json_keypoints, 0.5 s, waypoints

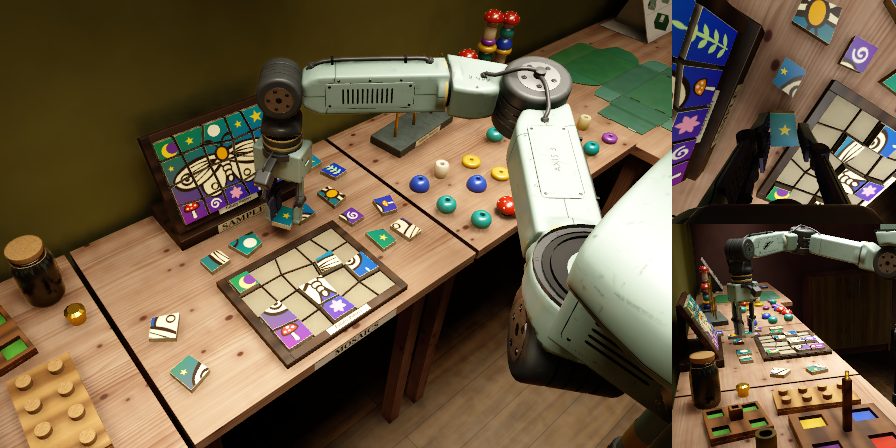R 737 -18 750, 1 -1 -100, -90 -44 0, 33. Base. Camera 151 433 1418, 52 -51 -69, -68 -73 3
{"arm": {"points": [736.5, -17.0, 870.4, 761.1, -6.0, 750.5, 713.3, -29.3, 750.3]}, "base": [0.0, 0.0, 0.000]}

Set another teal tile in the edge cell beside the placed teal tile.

{"arm": {"points": [675.4, -20.5, 863.3, 678.1, 3.1, 743.4, 671.7, -43.8, 743.3]}, "base": [0.0, 0.1, 0.000]}
